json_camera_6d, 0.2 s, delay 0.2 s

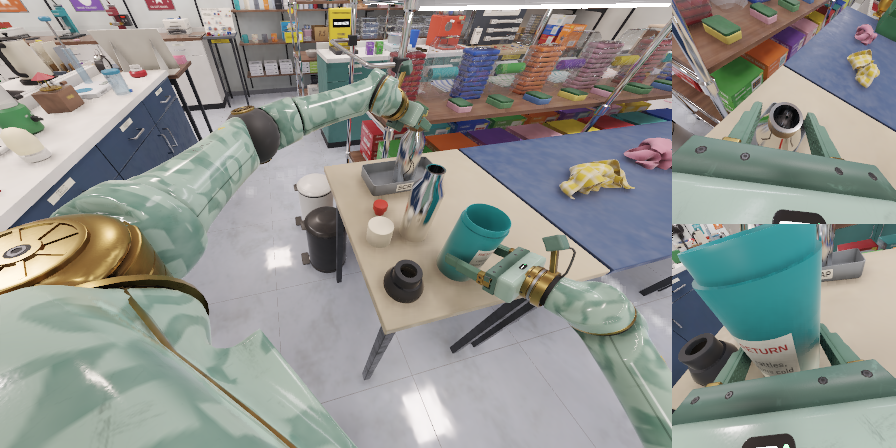R 289 59 500, -50 -36 79, 85 -39 37, 85. L 232 -291 645, 67 -2 74, 62 56 -55, 59. Base. Camera 467, 0 -69 -72
{"right": {"position": [0.289, 0.059, 0.500], "rotation": [-0.172, -0.849, -0.499, 0.847, -0.386, 0.365], "gripper": 0.085}, "left": {"position": [0.232, -0.291, 0.645], "rotation": [0.402, -0.827, -0.392, 0.621, 0.561, -0.548], "gripper": 0.059}, "base": [0.000, 0.000, 0.000]}

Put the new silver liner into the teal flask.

{"right": {"position": [0.289, 0.059, 0.500], "rotation": [-0.173, -0.850, -0.498, 0.847, -0.386, 0.365], "gripper": 0.075}, "left": {"position": [0.230, -0.292, 0.642], "rotation": [0.401, -0.827, -0.394, 0.621, 0.562, -0.547], "gripper": 0.070}, "base": [0.000, 0.000, 0.000]}
